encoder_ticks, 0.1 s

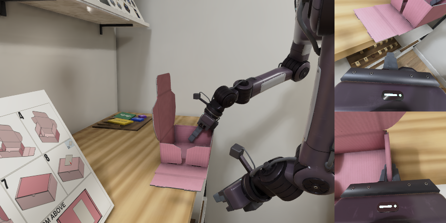R joints 5 31 -52 97 5 -50 45, 458 -96 826, 56 10 -82, 17 -99 0, 9. L joints 10 63 -100 93 43 3 60, 276 236 784, 66 -46 -59, -48 -87 14, 0. Torso joints 864. Base. Camera 167 857 1137, 38 -90 -20, -92 -39 2
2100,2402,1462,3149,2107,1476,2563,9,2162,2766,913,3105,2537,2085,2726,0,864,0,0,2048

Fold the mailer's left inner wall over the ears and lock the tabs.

2104,2397,1436,3115,2144,1511,2554,0,2167,2758,919,3091,2525,2082,2735,0,863,0,0,2048
